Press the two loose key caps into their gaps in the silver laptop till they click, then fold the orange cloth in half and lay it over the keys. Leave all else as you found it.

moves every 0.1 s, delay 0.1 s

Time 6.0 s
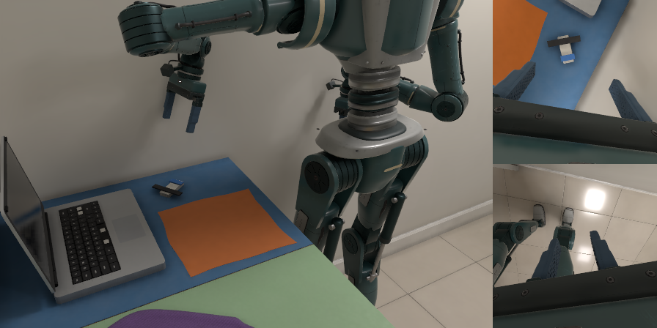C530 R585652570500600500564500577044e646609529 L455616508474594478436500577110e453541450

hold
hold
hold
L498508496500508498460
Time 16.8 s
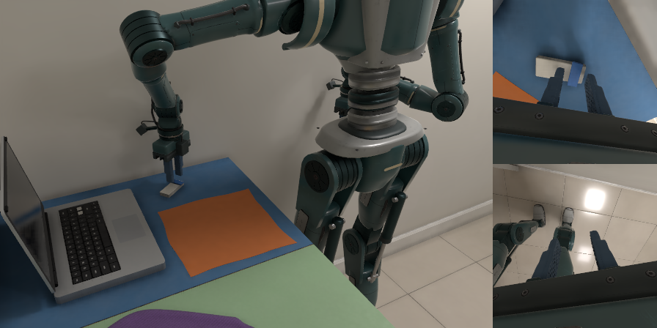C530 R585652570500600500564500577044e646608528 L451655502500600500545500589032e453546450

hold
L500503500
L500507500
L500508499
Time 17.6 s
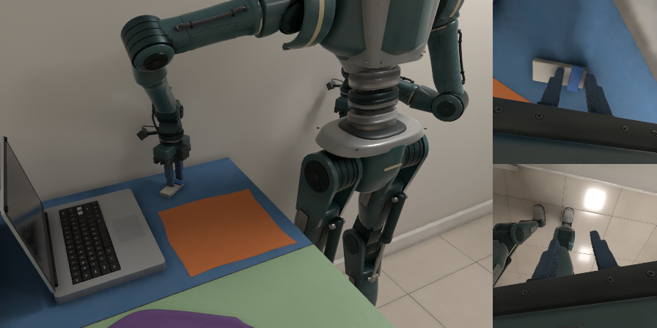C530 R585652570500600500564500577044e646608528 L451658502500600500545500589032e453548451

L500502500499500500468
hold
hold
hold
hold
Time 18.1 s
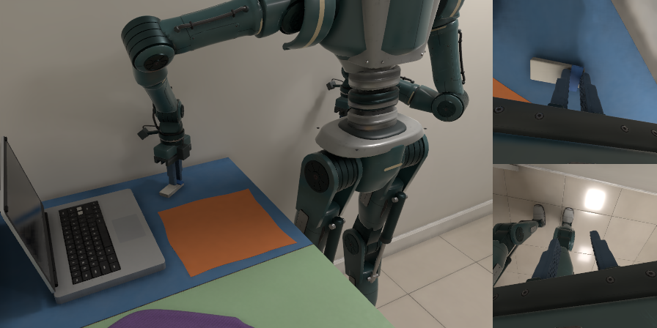C530 R585652570500600500564500577044e646608528 L451658502500600500545500589016e453548451

hold
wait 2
L499488497
L496476496
L486470492501505500500
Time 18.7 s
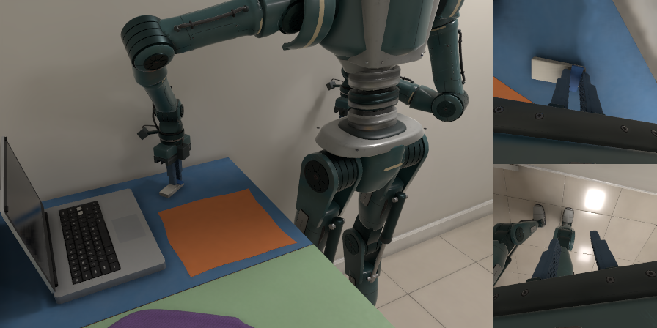C530 R585652570500600500564500577044e646608528 L451656501500600499545501589015e453547450

L473473483500510500500
L462484476500513500500
L456494473500514500500
L454499471499515500500
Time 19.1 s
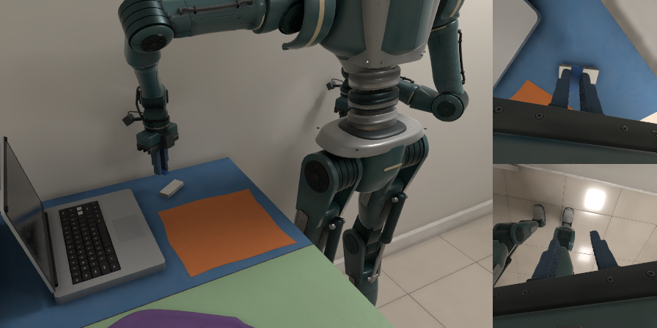C530 R585652570500600500564500577044e646608528 L438646494500600500558500582015e455536445

L454500471499516500500
L455500472499516500500
L455500472500516501500
L455500471500517501500
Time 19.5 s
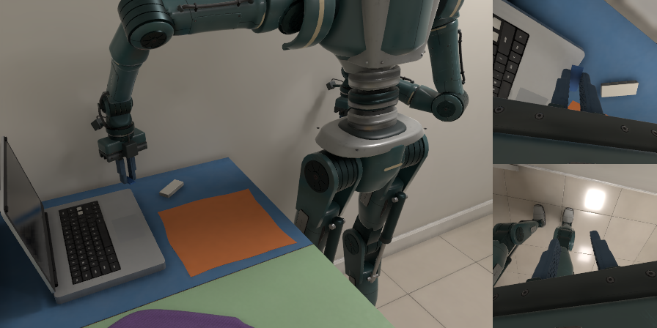C530 R585652570500600500564500577044e646608528 L421646483501600500573500569015e455536445

L456501472499516500500
L460505475499513500500
L467511479500510501500
L476515484499506501500
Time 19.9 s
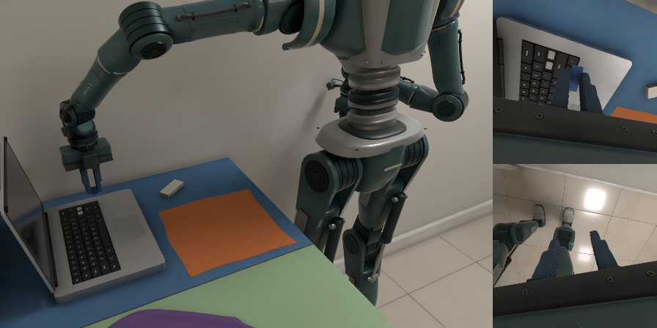C530 R585652570500600500564500577044e646608528 L402647471501600500586499551015e454542448

L483516489
L492511495
hold
hold
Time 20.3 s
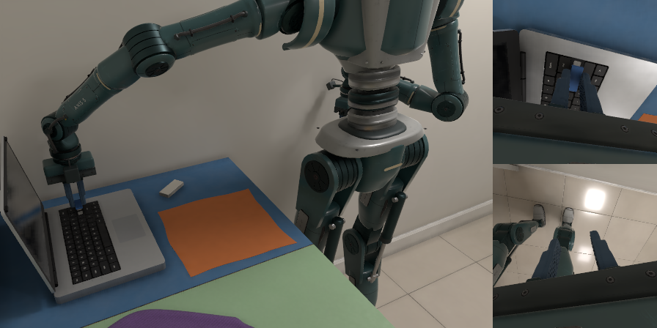C530 R585652570500600500564500577044e646608528 L395653466500600500589500547015e453552454

hold
L500506501e497504506
L500511502500501500500
L500509503
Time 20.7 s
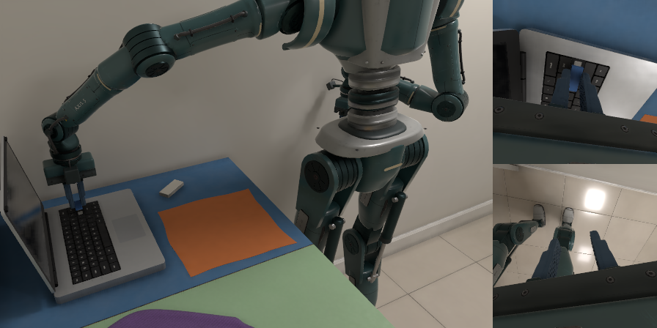C530 R585652570500600500564500577044e646608528 L395654466500600499589500546015e453552455

hold
L500501500
hold
hold
hold
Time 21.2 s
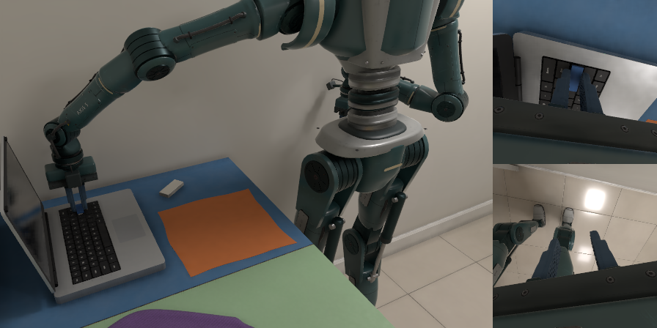C530 R585652570500600500564500577044e646609528 L395656467500600500589500546015e453554456

L500500500500500500510
L500500500500500500506
hold
hold
L500498499
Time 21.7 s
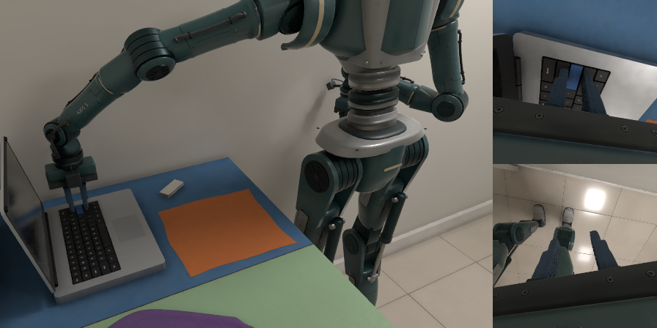C530 R585652570500600500564500577044e646609528 L395656467500600500589500546021e453554456

L500496499
L499495499
hold
hold
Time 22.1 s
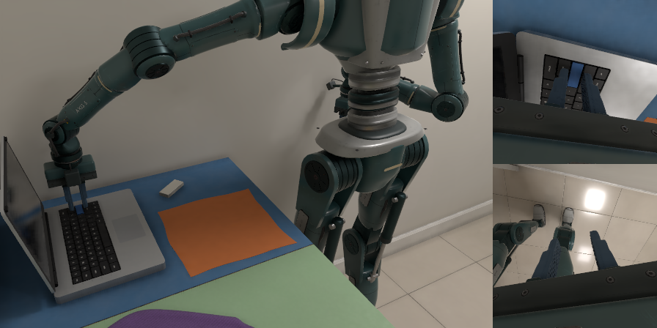C530 R585652570500600500564500577044e646609528 L395655467500600500589501546021e453553455

L500501500500500500479
hold
L501500500
hold
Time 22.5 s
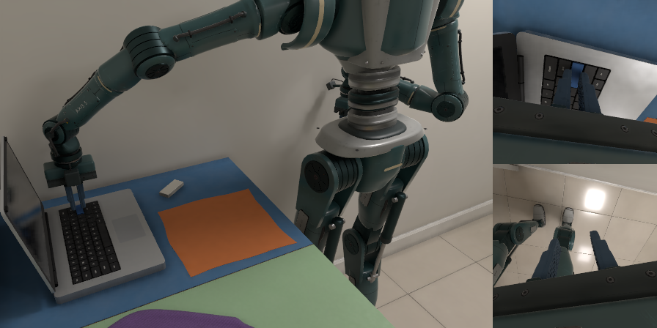C530 R585652570500600500564500577044e646609528 L395655467500600500589500546003e453553455

hold
hold
hold
L500502500
L500505500
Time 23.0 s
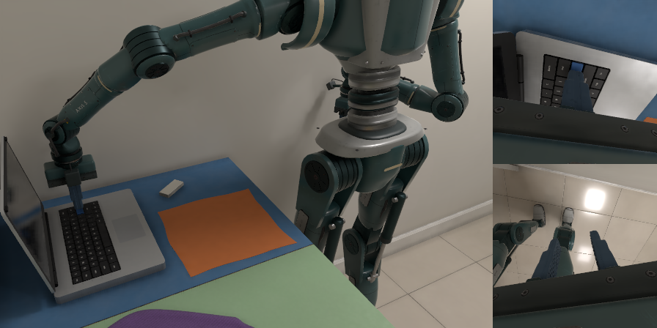C530 R585652570500600500564500577044e646609528 L395655467500600499589501546000e453553455

L500506500
L499506500
L500507500
L500509500
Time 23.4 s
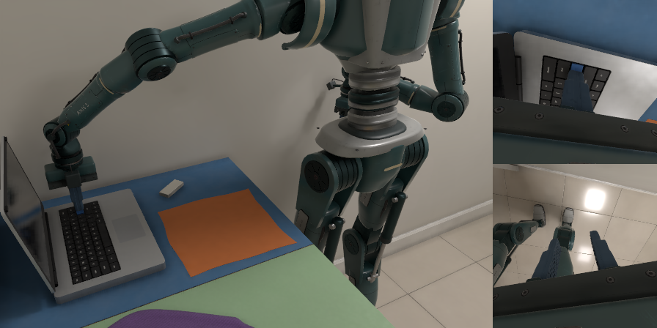C530 R585652570500600500564500577044e646608528 L395656467500600500589501546000e453555456

hold
hold
hold
L500497500
L502486501500501500540
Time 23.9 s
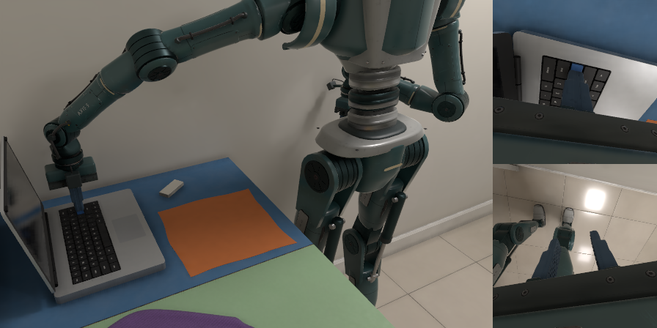C530 R585652570500600500564500577044e646609528 L395656467500600500589500546000e453554456

L512474506500503500540
L525470512500506500540
L536480516500509500532
L541492519501510500500
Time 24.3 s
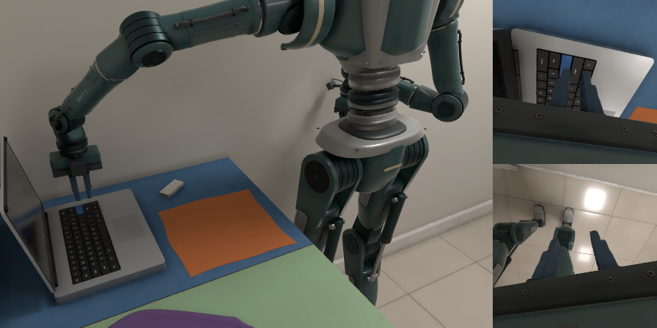C530 R585652570500600500564500577044e646609528 L400647469500600499591501542021e454543449

L544497520501511499500
L544497520500511499500
L544497521500511500500
L544497521500511500500
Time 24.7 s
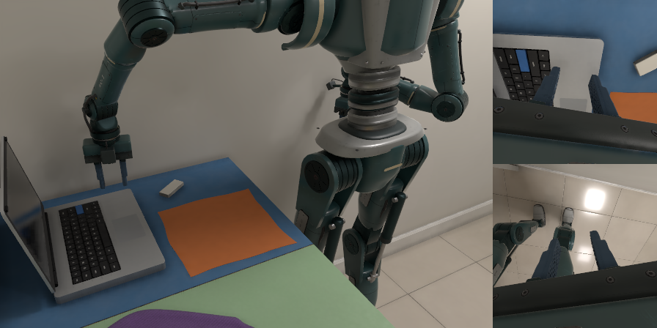C530 R585652570500600500564500577044e646609528 L419645478500600500596500527044e456534444

L543497520500511499500
L542498519500510499500
L533498516500508499500
L523499512500506499500
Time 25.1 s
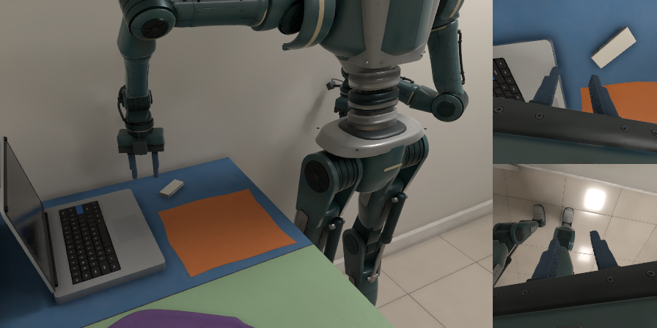C530 R585652570500600500564500577044e646609528 L437643486500600500599500511044e457530442

L512500506
hold
hold
hold
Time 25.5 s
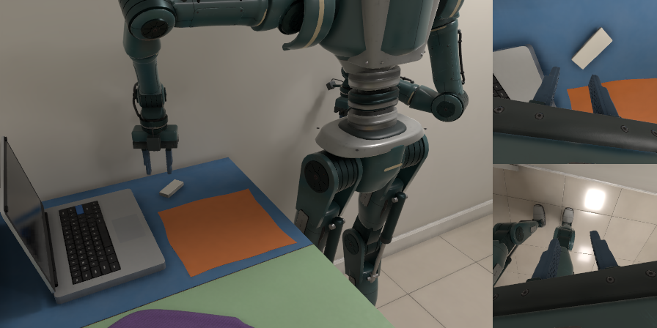C530 R585652570500600500564500577044e646609528 L444643489500600500600500506044e457531442

L500500500 B500500502
B499500508
B498499516
B497498524
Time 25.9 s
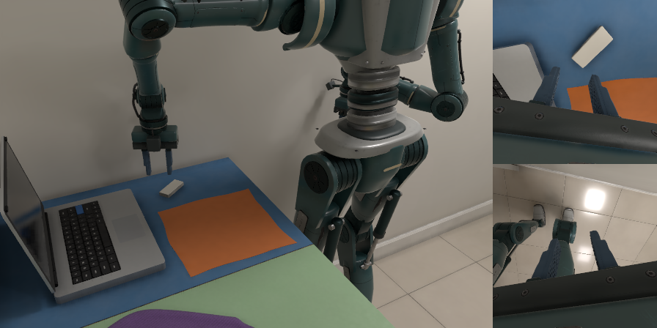C530 R584652570500600500563500578044e645609530 L444643487500600500600500507044e459531439

B496498532
B495498540
B495497548
B494497554
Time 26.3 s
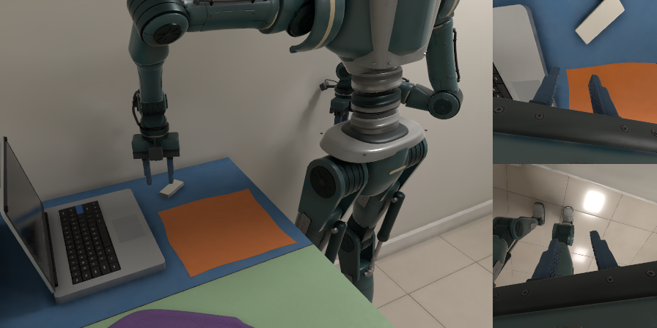C530 R579652569500600500556500583044e644609534 L447643475500600500599500516044e465531429

B493496561
B492496566
B492496571
B492496574
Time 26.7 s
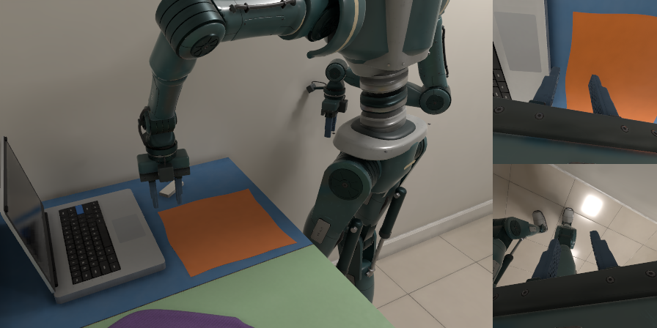C530 R570652567500600500540500592044e640609543 L457643450500600500594500533044e483531408

B492495577
B491495581
B490495583
B490495584
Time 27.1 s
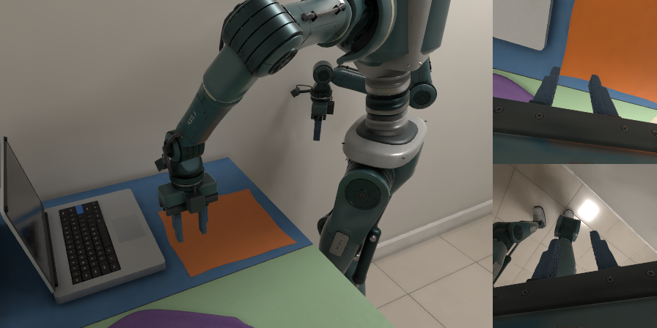C530 R558652561500600500518500598044e632609554 L475643421501600500584500554044e510531386

B491495583
B491495582
B491495580
B491495578
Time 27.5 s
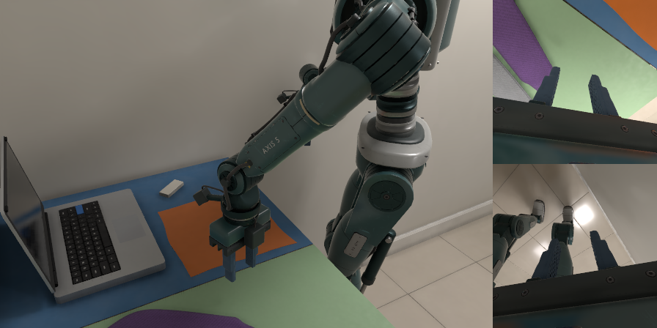C530 R548652551500600500493500600044e621609563 L502643395500600500568500573044e544531371

B492495574
B492496569
B493496564
B493497558
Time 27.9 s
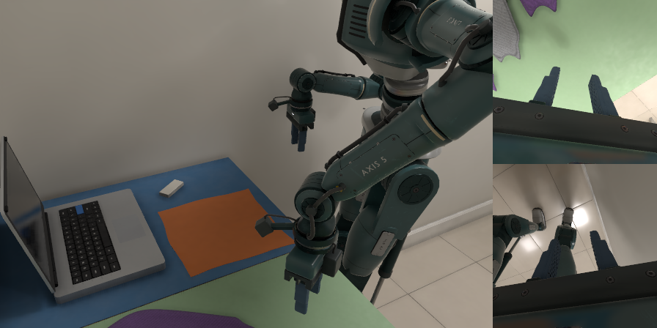C530 R541652541500600500471500596044e609609569 L532643379500600500550500587044e578531364

B494497553
B495497546
B496498538
B496498530
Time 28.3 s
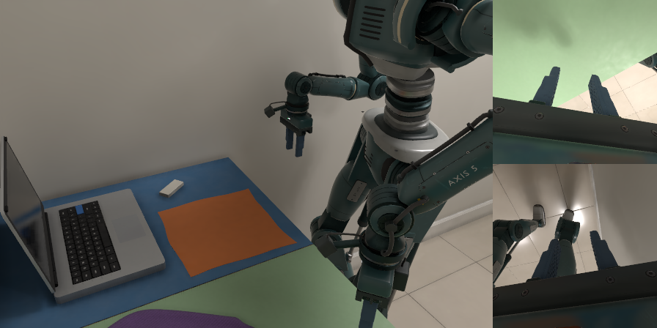C530 R538652533500600500456500590044e601609572 L554643371500600500535500594044e603531364

L500500500 B497499522
B498499514
hold
hold
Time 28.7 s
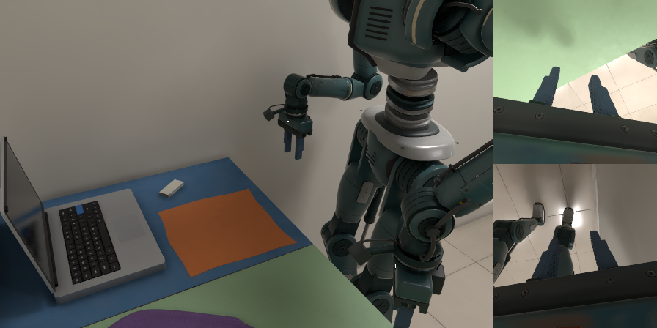C530 R537652529500600500450500586044e597609572 L565643369500600500528500596044e613531366

hold
hold
hold
R491500493500494500500 L491501509500503500500
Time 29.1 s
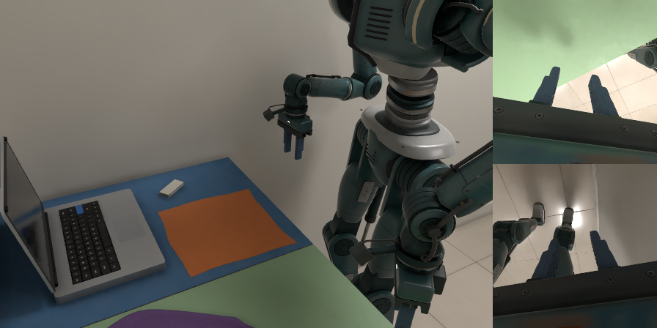C530 R537652529500600500449500586044e597609573 L565643369500600500528500596044e614531366

R482500486500487500500 L481503518500507500500
R473500479500481500500 L471504527500510500500
R467500475500478500500 L465505533500513500500
R465499472500476500500 L462505535500514500500
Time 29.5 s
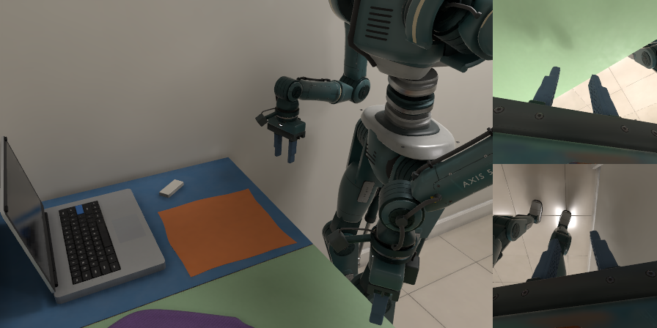C530 R528652522500600500432500574044e587611570 L556644378500600500539500592044e610536365

R464499472500475500500 L462505535500514500500
R465500472500475500500 L462505535500513500500
R465500472500476500500 L463506535500513500500
R465499472500476500500 L463505535500513500500
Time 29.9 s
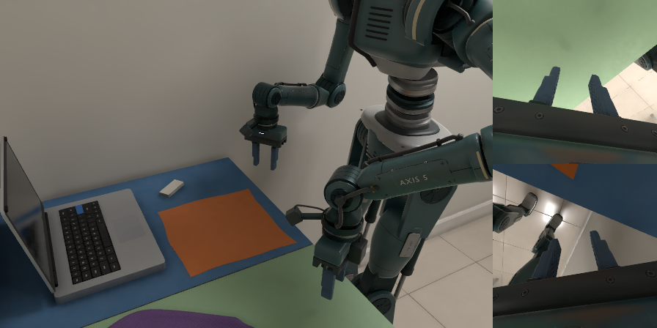C530 R511652509500600501408500540044e562611562 L537646395501600500559499580044e597555367

R464499472499475500500 L463505536500514500500
R464499472499476500500 L463505536500514500500
R465499473500476500500 L463505535500514500500e463523517
R465499472500475501500 L462505535500514501500e460520520
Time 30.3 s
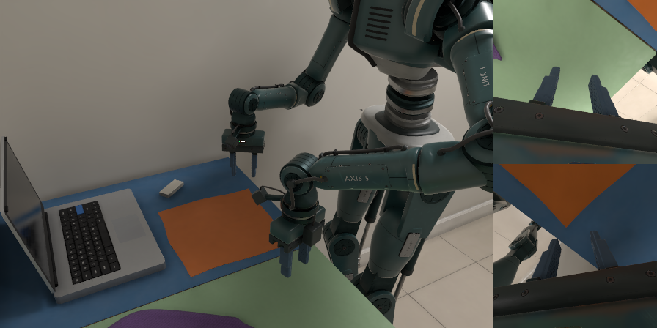C530 R497652498501600500400501509044e548607555 L523648408501600500573499568044e586565371

R465500472499475501500 L462505535500513501500
R465500472499476500500 L464505535500513500500
R467499474500477500500 L465504533500513500500
R473499479500482500500 L472504527499510500500
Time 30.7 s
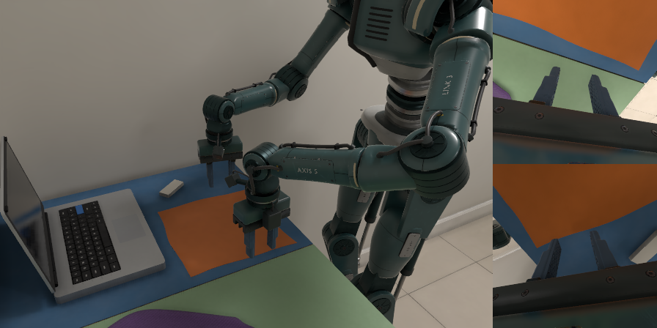C530 R482652486501600500404501472044e533598544 L507650423501600500585499552044e568573381

R481499485499487501500 L480503519500507501500
R490499491499493501500 L490501510500504501500
hold
L500500500
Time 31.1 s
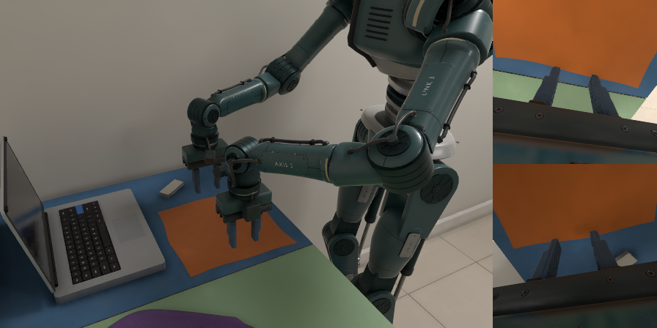C530 R475651480500600500410500456044e526590536 L500651430500600500590500544044e559576388

L500500500
R499502501500500500500 L500502500
R498511500500499500500 L499509502
R498520500 L498517503500499500500
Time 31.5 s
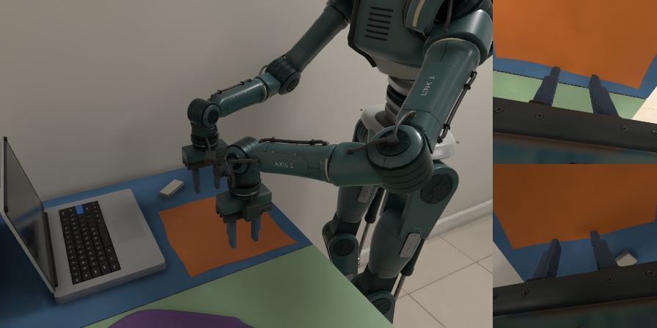C530 R475652480500600500410500456044e526590535 L500652430500600500590500544044e559577389

R498521500 L498518503
R499516500 L500515502
R499511499 L500512501
R499510500 L500510501
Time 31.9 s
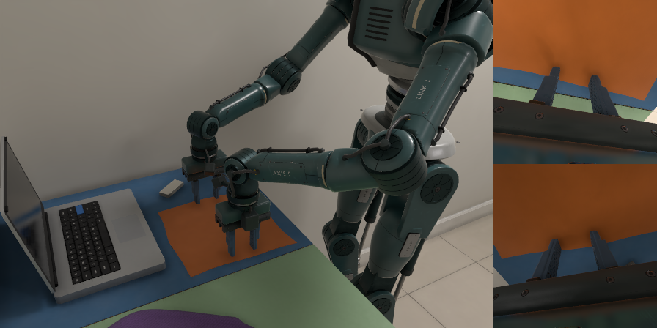C530 R475661480500600500410500456044e526589532 L499660431500600500589500545044e558580392

L500506500
R500502500
hold
R500502500500499500497
R500502500500499500496
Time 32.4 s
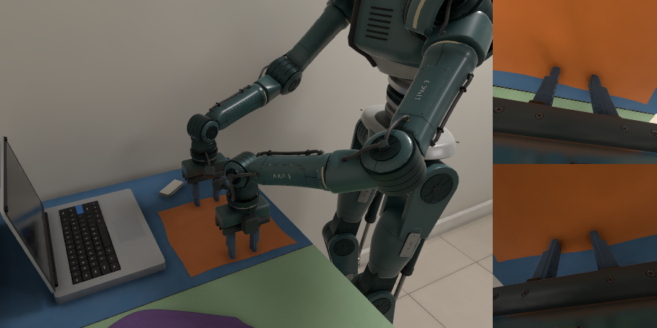C530 R474662480500600500410500456045e526589532 L499661431500600500589500545044e558580393

R500502500500500500500
R500502500500501500503
hold
R500503500 L500503500500500499500
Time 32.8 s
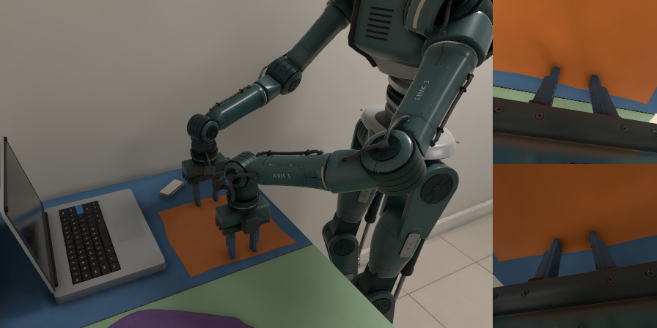C530 R475662480500600500411500455042e526589532 L499661431500600500589500545044e558580393

R501503500500500499490 L500503500500500499490
R501503500500500499490 L500503500500500500490
R501503500500500500490 L500503500500500500490
R501503501500500500492 L501503499500500500492
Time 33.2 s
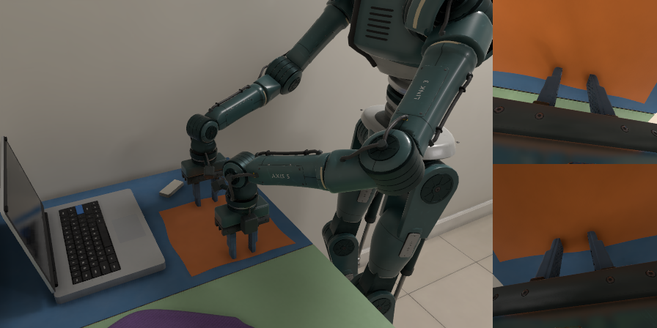C530 R474662480500600500411500455035e526589531 L499661431501600500590499545035e558580393

hold
hold
R500503500500500500490 L500503499500499500490
R500503500500500500490 L500502499500499500490
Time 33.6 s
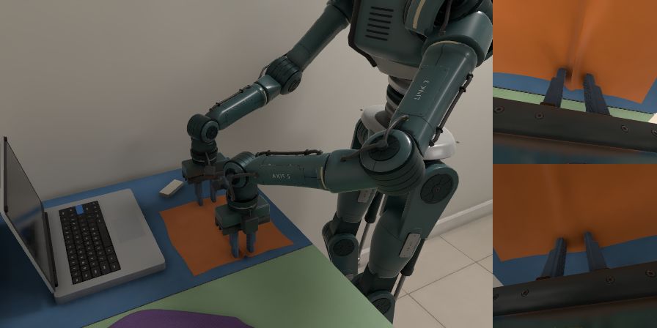C530 R475662480500600500411500455024e526589531 L499661432501600500590499545024e558581393

R500503500500500500496 L500502499500500500496
hold
R500502501500500500492 L500502499500500500492
hold
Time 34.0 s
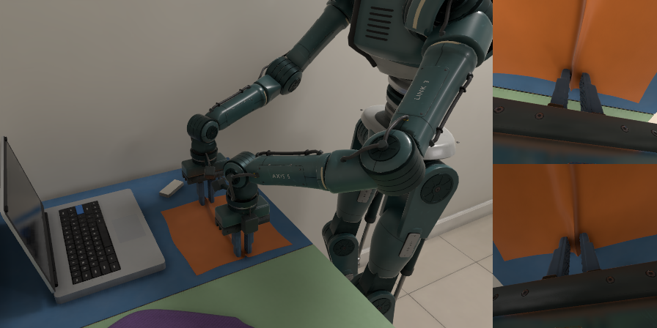C530 R474662480500600500411500455016e526589531 L499661432501600500589499545016e558581393

R500501500500500500497 L500501499500500500497
hold
R500501500500500499505 L501501499500500500505
hold
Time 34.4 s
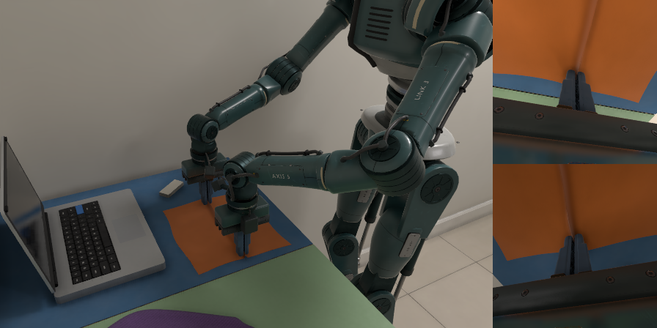C530 R474662480500600500411500455002e526589532 L499661431500600500589499545002e558580393

hold
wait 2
R500500500500500500495 L500500500500500499495
L500499500
R500499500 L500499500
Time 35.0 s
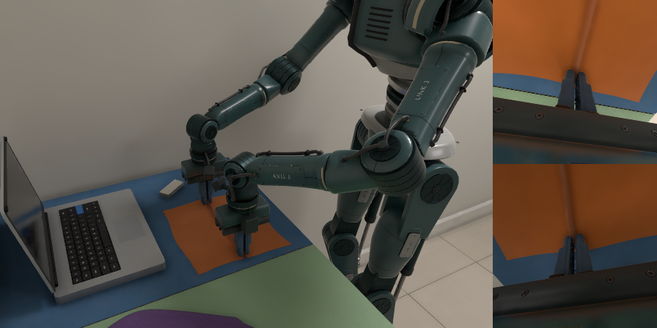C530 R474662480501600500411501455002e526589531 L499661431501600500589499545002e558580393

hold
hold
hold
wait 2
R500489500500500501500 L500489500
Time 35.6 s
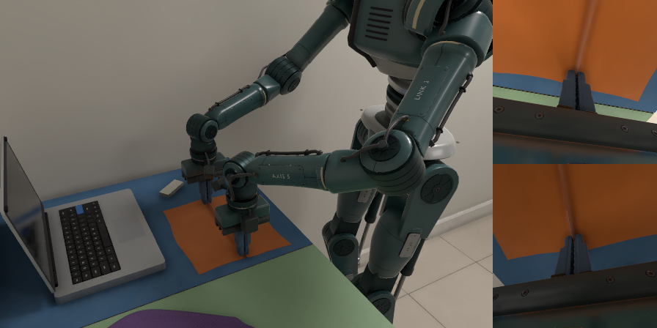C530 R474661480501600500411501455002e526589532 L499660431501600501589499545002e558580393

R500477500 L499477500500500501500
R498466499499500503500 L496465499499500503500
R494458498497500505500 L494458497497500506500
R490454496496500508500 L490454495495500509500e500480486
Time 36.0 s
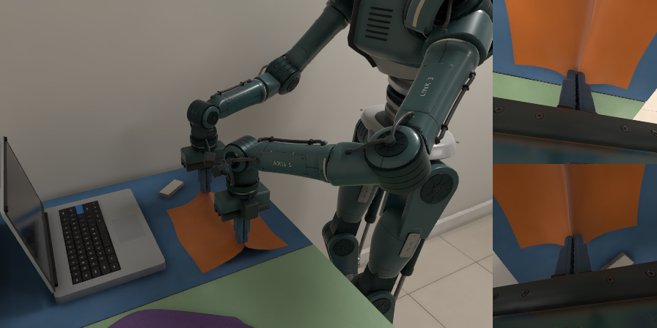C530 R474650480497600499411497455002e526590535 L498649431498600499589502545002e559577389

R488454494495500511500 L488454494494500511500
R487455494494500512500 L486455494494500512500
R487457494494500512500 L487457494494499512500
R490465495495500510500 L489465495495500510500
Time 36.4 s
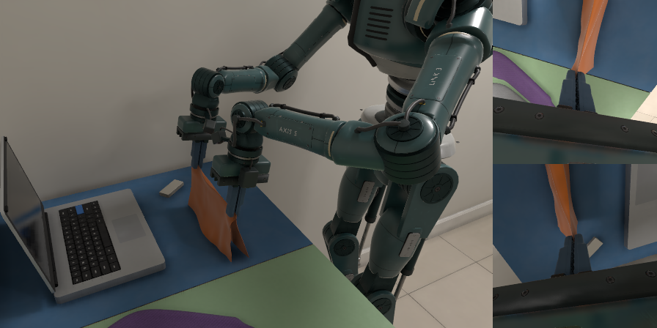C530 R468630477481598490413479456002e524590541 L493629428481598491587521544002e559569384

R493475496497500507500 L492475496497500507500
R496488498498500504500 L496487498498500504500
R498496499
hold
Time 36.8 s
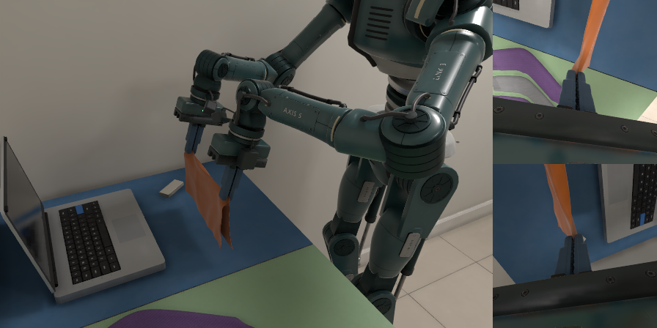C530 R466621476472595486415469457002e523589542 L490620427472595486585531543002e559566382

hold
hold
hold
hold
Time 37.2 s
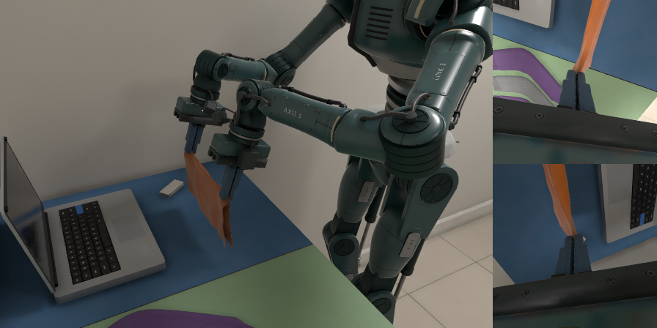C530 R466621476472595486415469457002e523589543 L490620427472595486585531543002e559566382

hold
hold
hold
hold
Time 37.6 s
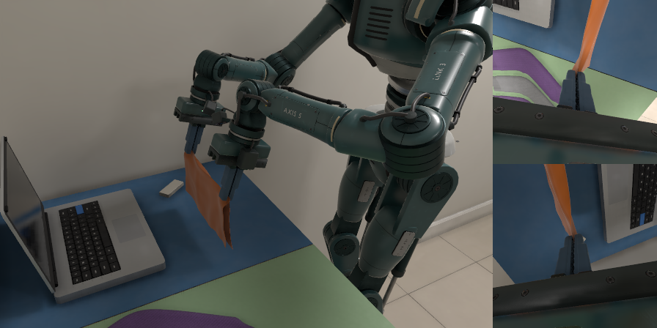C530 R466621476472595486415469457002e523589542 L490620427472595486585531543002e559566382

hold
hold
B502501502
B512504510
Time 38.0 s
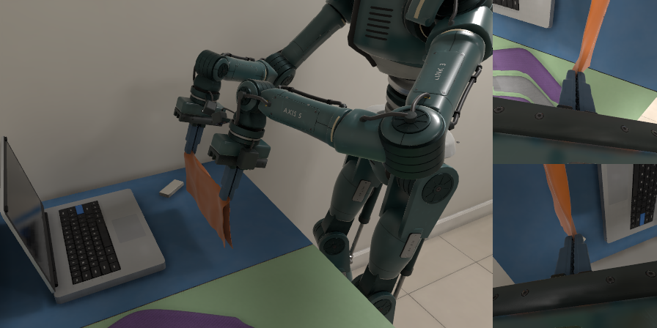C530 R466621476472595486415469457002e523589542 L490620427472595486585531543002e559566382

B527509522
B539514532
B545516537
B543515536
